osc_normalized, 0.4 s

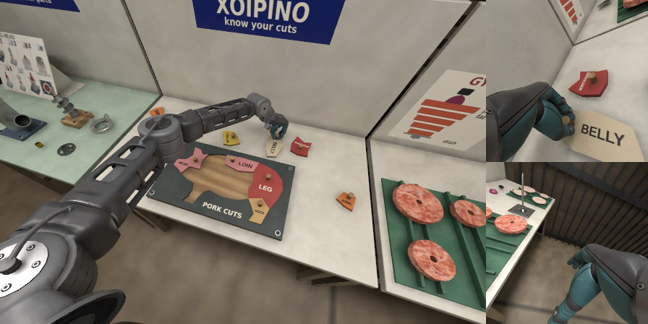R 360 -388 247, 15 13 -98, 21 -97 -9, 96, tips 15 -12 123, 21 106 124, 4 106 125, -13 107 122. L 741 335 29, 0 0 -100, -92 39 0, 7, tips 14 -35 125, 25 -56 126, 6 -59 125, -10 -40 62. Base. Head 43 55. Camera 213 50 644, 42 40 -82, 69 -73 0

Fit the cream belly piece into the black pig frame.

[0.000, 0.000, 0.000, 0.000, 0.000, 0.000, -1.00, 0.000, 0.000, 0.000, 0.000, 0.000, 0.000, 0.000, 0.000, 0.000, 0.000, 0.000, 0.000, -0.002, 0.000, 0.090, 0.000, 0.000, 0.000, 1.00, 0.000, 0.000, 0.000, 0.000, 0.000, 0.000, 0.000, 0.000, 0.000, 0.000, -0.007, -0.021, 0.000, 0.000, 0.000, 0.000, 0.000]
